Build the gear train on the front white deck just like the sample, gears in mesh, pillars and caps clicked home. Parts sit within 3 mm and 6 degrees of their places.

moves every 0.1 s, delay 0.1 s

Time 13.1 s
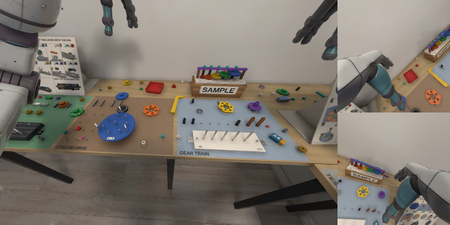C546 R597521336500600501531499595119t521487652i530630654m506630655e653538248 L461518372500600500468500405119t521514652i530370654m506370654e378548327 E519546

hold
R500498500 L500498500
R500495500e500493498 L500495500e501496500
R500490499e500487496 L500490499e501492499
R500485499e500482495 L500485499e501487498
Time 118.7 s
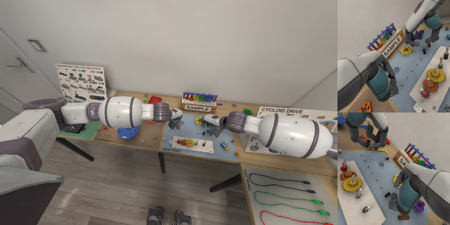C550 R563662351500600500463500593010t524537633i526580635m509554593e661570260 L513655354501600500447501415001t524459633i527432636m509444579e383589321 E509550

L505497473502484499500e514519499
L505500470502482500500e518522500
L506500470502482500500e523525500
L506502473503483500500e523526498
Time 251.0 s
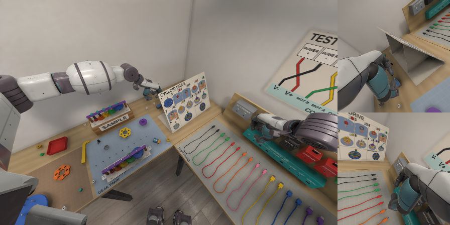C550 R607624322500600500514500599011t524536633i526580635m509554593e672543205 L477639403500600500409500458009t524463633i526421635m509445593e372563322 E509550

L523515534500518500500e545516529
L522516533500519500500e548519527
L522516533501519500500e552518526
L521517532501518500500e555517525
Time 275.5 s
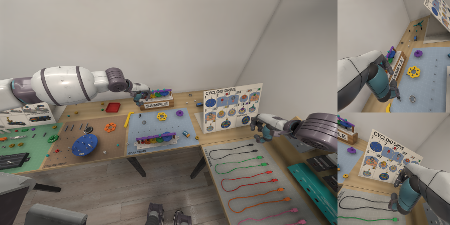C550 R607624322500600500514500599011t524536633i526580635m509554593e672543205 L461630382500600500443500418010t524464633i526420635m509446593e350554300 E509550

hold
hold
B501500499
B503501491
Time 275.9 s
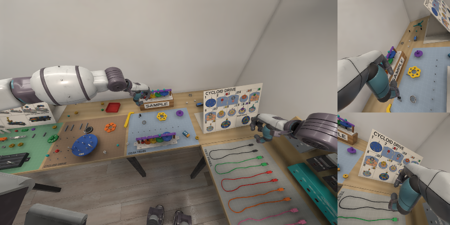C550 R607624322500600500514500599011t524536633i526580635m509554593e672543205 L461630382500600500444500417010t524464633i526420635m509446593e350554300 E509550

B506503476
B511505459
B515506444
B518507434
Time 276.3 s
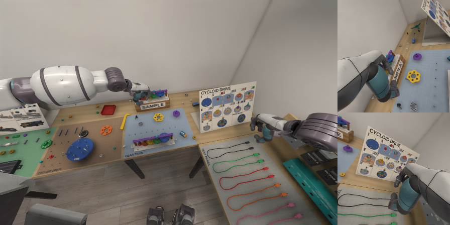C550 R607624322500600501514499599011t524536633i526580635m509554593e672543203 L461629382500600501444501417010t524464633i526420635m509446593e352555304 E509550

B519508428
B520508427
B519508432
B516507441
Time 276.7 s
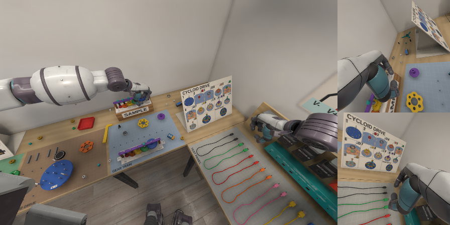C550 R607624322500600500514500599011t524536633i526580635m509554593e672543202 L461630382500600500444500417010t524464633i526420635m509446593e352554304 E509550

B512505455
B507503471
B503501488
hold
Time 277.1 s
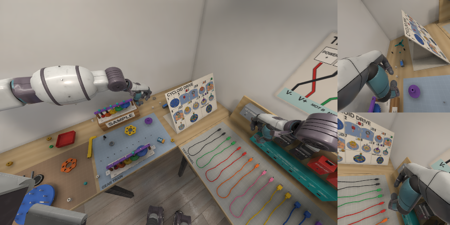C550 R607624322499600500514500599011t524536633i526580635m509554593e672543204 L461630382499600500444500417010t524464633i526420635m509446593e350554299 E509550

hold
hold
hold
hold
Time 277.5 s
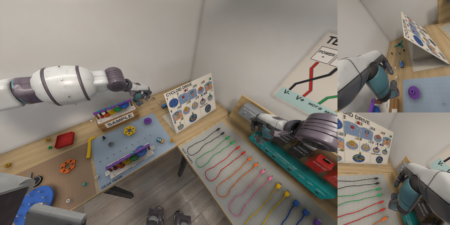C550 R607624322500600500514500599011t524536633i526580635m509554593e672543205 L461630382500600500444500417010t524464633i526420635m509446593e350554300 E509550

L502501502
L504501504500501500500
L510504510500502500500
L518506517500504500500
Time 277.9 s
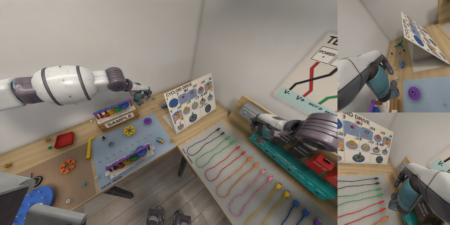C550 R607624322500600500514500599011t524536633i526580635m509554593e672543205 L462630383500600500443500418010t524464633i526420635m509446593e352555302 E509550

L527511527500506500500
L534513535500507500500
L538515539500507500500e538508538
L540514540500508500500e541507538
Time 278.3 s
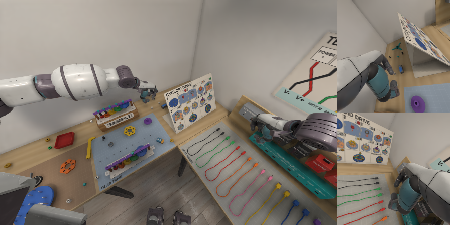C550 R607624322500600500514500599011t524536633i526580635m509554593e672543205 L474635394500600500436500423010t524464633i526420635m509446593e364559315 E509550

L540514541501508500500e543508537
L540517540501508500500e545511534
L540516541501508500500e548511532
L541513542501508499500e551511529
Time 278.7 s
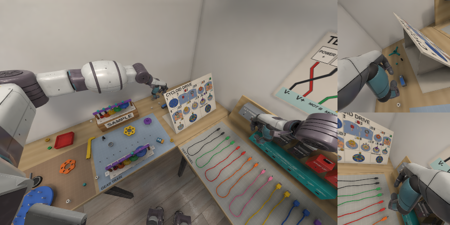C550 R607624322500600500514500599011t524536633i526580635m509554593e672543205 L490641411499600499428499431010t524464633i526420635m509446593e383562330 E509550

L541516541501508499500e553513527
L540516541501509500500
L539517539501508500500
L536519537501507500500
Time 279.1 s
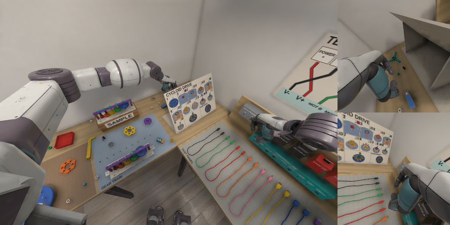C550 R607624322500600500514500599011t524536633i526580635m509554593e672543205 L506647428500600499420499440010t524464633i526420635m509446593e406569340 E509550

L529523530501506500500
L522526523501505500500
L513525514
L506521507
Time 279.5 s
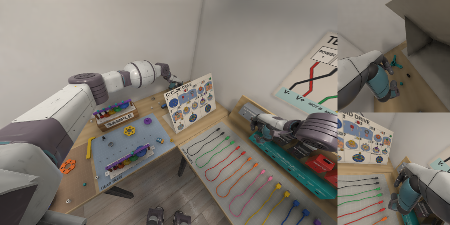C550 R607624322500600500514500599011t524536633i526580635m509554593e672543205 L518656439500600499415499447010t524464633i526420635m509446593e425577344 E509550

L501515503
L499509501501500500500
hold
L500501500
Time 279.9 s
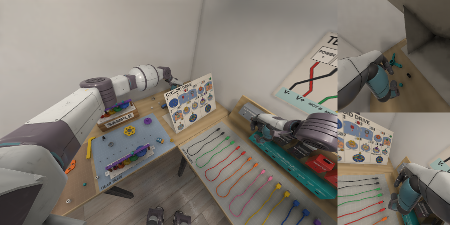C550 R607624322500600500514500599011t524536633i526580635m509554593e672543205 L519662441500600500415500447010t524464633i526420635m509446593e428579343 E509550

hold
hold
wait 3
L499500499
Le499496501
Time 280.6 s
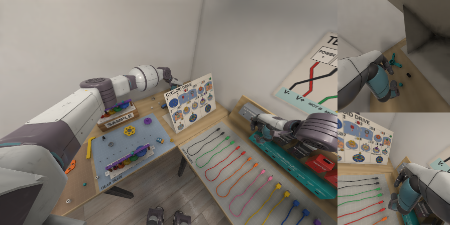C550 R607624322500600500514500599011t524536633i526580635m509554593e672543205 L519662441500600500415500447010t524464633i526420635m509446593e428579343 E509550

hold
hold
hold
L500503500
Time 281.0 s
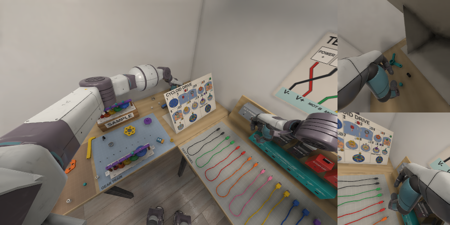C550 R607624322500600500514500599011t524536633i526580635m509554593e672543205 L518662441500600500415500447010t524464633i526420635m509446593e427579344 E509550

L500506501
L500516500
L501525499
L501530500
